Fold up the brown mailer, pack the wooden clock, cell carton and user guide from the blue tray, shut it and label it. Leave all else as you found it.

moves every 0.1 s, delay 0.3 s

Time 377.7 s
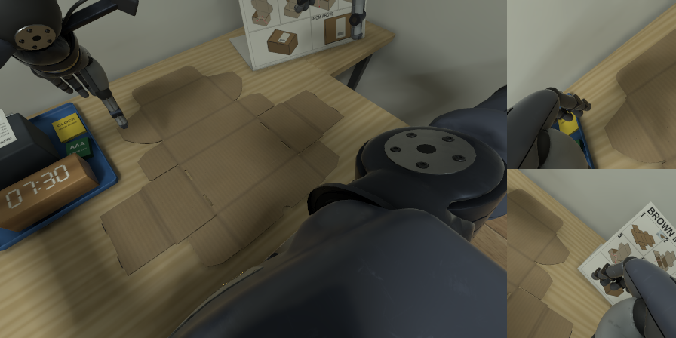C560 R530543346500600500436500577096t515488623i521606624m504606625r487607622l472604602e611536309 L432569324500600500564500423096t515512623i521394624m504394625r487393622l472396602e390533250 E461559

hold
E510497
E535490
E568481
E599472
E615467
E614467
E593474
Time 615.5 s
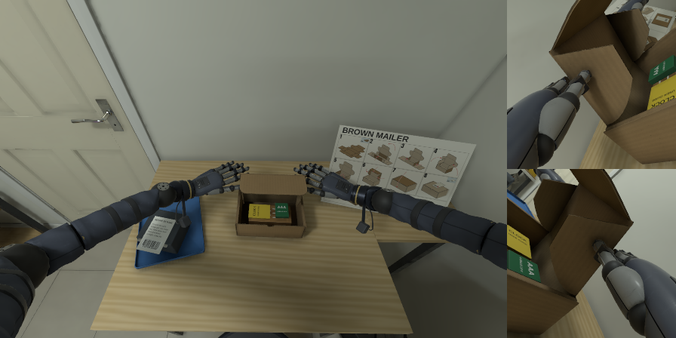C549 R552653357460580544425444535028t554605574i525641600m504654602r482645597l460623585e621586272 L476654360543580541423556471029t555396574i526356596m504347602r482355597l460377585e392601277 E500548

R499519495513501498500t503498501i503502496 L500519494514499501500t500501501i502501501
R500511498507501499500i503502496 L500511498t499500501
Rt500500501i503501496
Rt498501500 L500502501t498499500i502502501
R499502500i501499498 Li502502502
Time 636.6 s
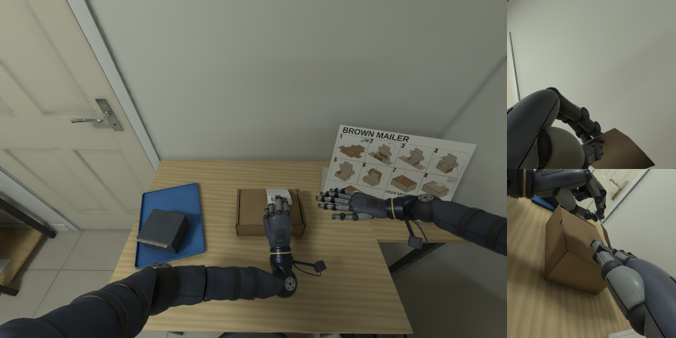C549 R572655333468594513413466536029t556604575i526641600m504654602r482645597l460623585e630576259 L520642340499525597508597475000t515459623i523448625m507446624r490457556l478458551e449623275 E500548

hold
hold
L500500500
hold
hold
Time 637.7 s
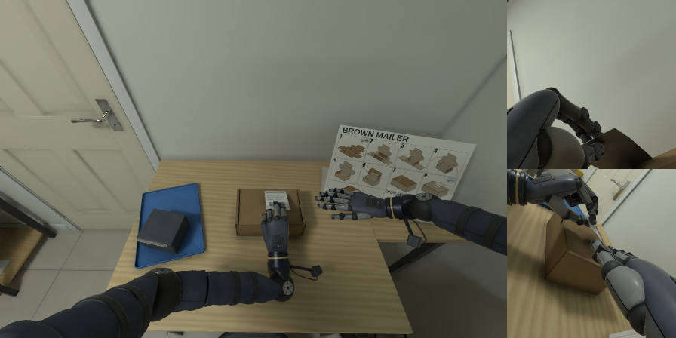C549 R567656338470595511410468529029t556604575i526641600m504654602r482645598l460623585e625579269 L518647340499525597508597476000t515459623i523448625m506447624r490457556l478458551e450624275 E500548

R461506529499487494500
R463511517500492496500
R468515507
R482518500
R494516499
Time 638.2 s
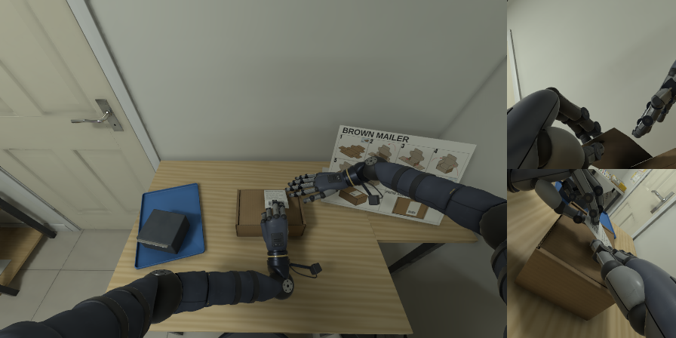C549 R549659356479598500402479504029t556604575i526641600m504654602r482645598l460623586e604584292 L518647340498525597508597475000t515459623i524448625m506447624r490457556l478458551e450625273 E500548

R500514500
R500512500m500501499
R500510499
Ri500501498m500499501
hold
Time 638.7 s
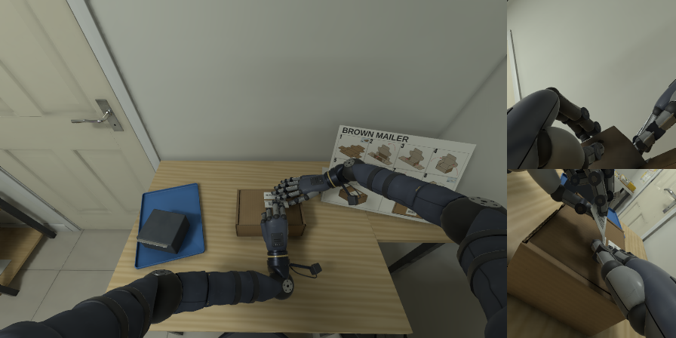C549 R542667357478598501402478503030t556604575i527643598m505655600r482645597l460623586e598589294 L518647341498525597508597475000t515459623i524448625m506447624r490457556l478458551e450625273 E500548

Ri500501498
Ri500500499m499497504r501498503
Ri500500498m499495505
Ri499500499 Lt501492497i499504499m500504498
Ri499500498m499494506 L500498500t500497499i500501499m500501499
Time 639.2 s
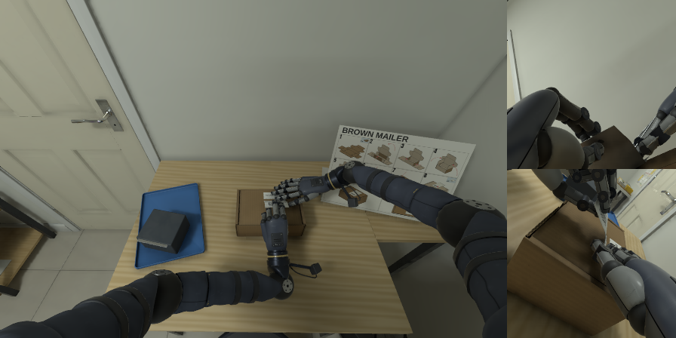C549 R542668356476597501403476503032t556604575i527644596m505657598r482646596l460623586e598590294 L518647341498525597508597475000t515459623i524448625m506447624r490457556l478458551e450625273 E500548

Ri499500498m499495505 L500497500t500501500i500499500m500499500
Ri500502496m499492508 L500497501t500502500i500498500m500498500
Ri500502496m499493508 L500497500t500503500i500496500m500497500
Ri500503494m499493509 L500497500t500504500i500495500m500495500
Ri500503494 L499496501t501513500i500486500m500488501r500502503l501502502
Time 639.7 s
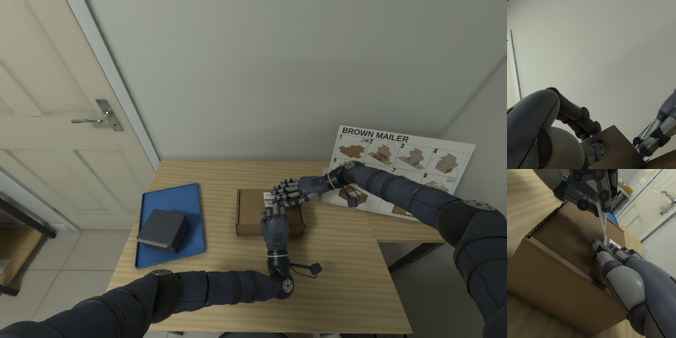C549 R542668357476597501403476503031t556604575i527644596m505656598r482646596l460623586e598590294 L518647341498525597508597475000t515461624i524448625m506446624r490457556l478458551e450625273 E500548

Ri500504493m499491510 L499496501t501516500i500486501m500487501r500503504l501503503
Ri500502496m499492509 L500497499t501517500r500502506l500501504
Ri500500499m499491510 L500499494t501513500i500495500l500501503
Ri500499501m499491510r501498502 L500500488r500500503
R501505499m499490511 L499500484t502503500r500500502l500500502
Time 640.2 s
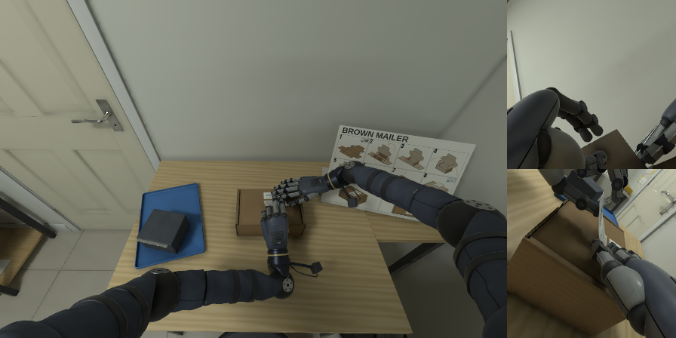C549 R542668357476597502403476503032t556604575i527646593m505656599r482646597l460623586e598590294 L518645341498525597508597475028t514475624i524433625m506432625r490460559l479461554e449624274 E500548

Ri501500500r501497503 L497499480t501495500r500500502l501500502
Ri501500500m499490511r501497503 L488495476498501500500t500493500r500500502
R500505498499500497500i501500500m499490511r501497503 L479490473495503499500t500493500r500500502l501500502
R495499491499500502500i501500499m499489511 L470486477490507498500e446502488
R491495483499500506500m499490510 L465483484487510498500
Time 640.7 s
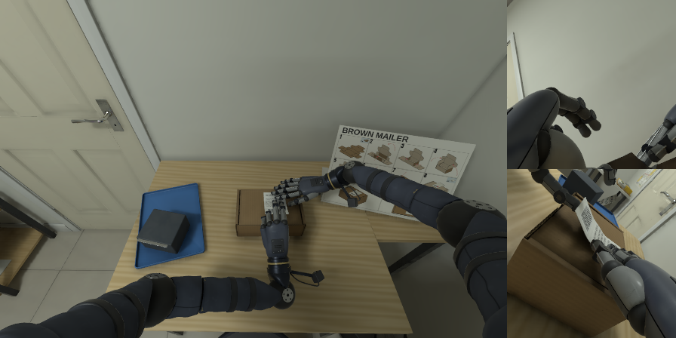C549 R542668357476597502403476503031t556604575i526644597m505655600r482645597l460623586e598590294 L517644332498525597508596475038t516483624i524430625m506430625r490460564l479461557e444626270 E500548

R492499478500499505500i500502497m501492507r500501499 L466486491486512498500l500500501
R497506479m502494505r499502498 L470491496486512497500
R500513487m502500500r499502498 L473495499485512497500
R501516495499500499500m503499502 L474497502485512497500
R500514498m504499502r500501499 L473498503485512498500
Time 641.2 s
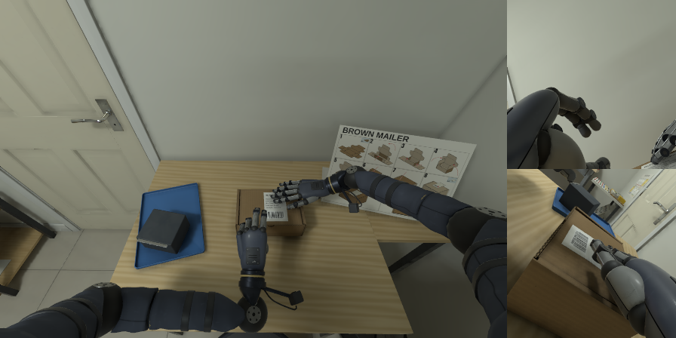C549 R539666351469595501405469503025t556604575i527642599m503646610r483642600l460623586e603591289 L503638322512543590506590456032t516477624i524430625m506430625r490460566l479461559e419624267 E500548

R499507497i500501498m505496504 L473498503485512498500e455465503
R498496491m505496505 L473498503484512497500
R499487485i500500499m506495505r500499501 L474498503484512497500
R500492481i501501497 L474498503485512498500
R501502481i500500499m500500499 L475498502485512498500
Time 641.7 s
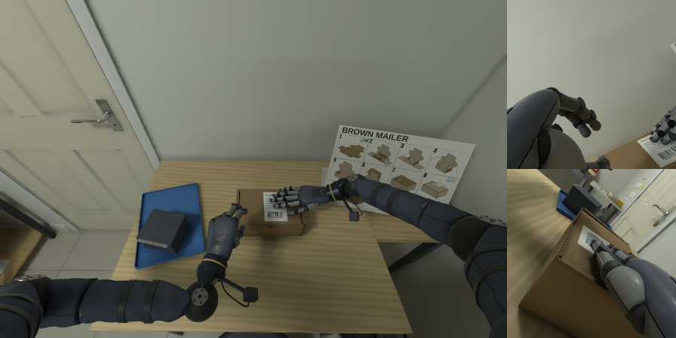C549 R539669347466594501406466504029t556604575i526643598m502653602r482645597l460623586e604592287 L488636322534566567496572431032t516477624i524430625m506430625r490460566l479461559e389605267 E500548

R500512487m498504496 L474499503484511498500
R500514496i500500499m497503497 L474499504484511498500
R500512500i501503496m498502498 L472500504483510498500
R500506499i501502497 L470500504482507498500e484462493
R500495494 L470500505483500499500e488465497
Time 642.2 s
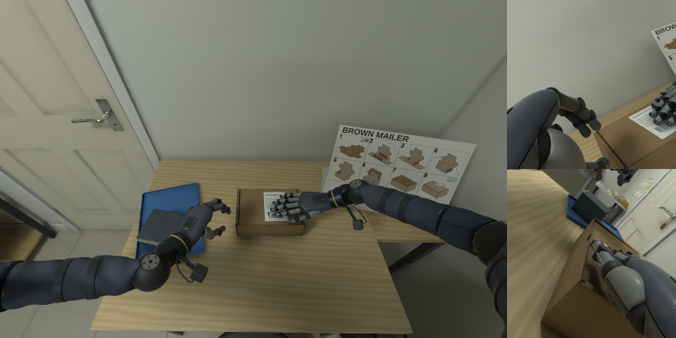C549 R539669340468595501405468503029t556604575i526641600m505653602r482645598l460623586e609592283 L475636323549580536482550415032t516477624i524430625m506430625r490460566l479461559e372584263 E500548

R500487488i501501498m499498502 L471501505484494501500
R500491483 L475502503485489503500
R500502481i500500499 L479502502487486505500
R500512487m501500500 L482502502490484506500
R501514497i500500499 L484503503492483506500
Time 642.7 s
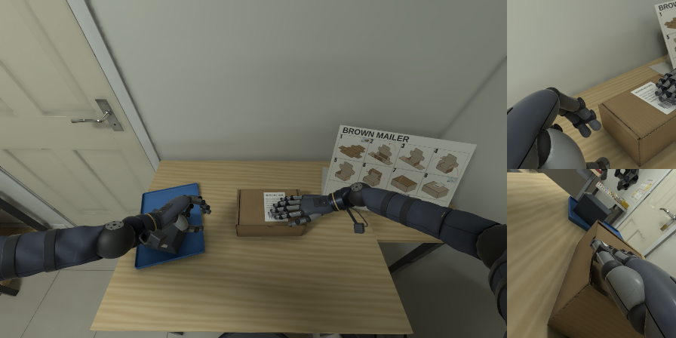C549 R539667336469595501405469503029t556604575i527642599m504653602r482645597l460623586e613589280 L460637323551585510482522404032t516477624i524430625m506430625r490460566l479461559e367567260 E500548

R501512500i501502498 L485503503492483506500
Ri502501499 L487503503493484506500
R500506499 L492501502496490504500
Ri502499501m500497503
Ri502499501m499497504r500498503l500500499
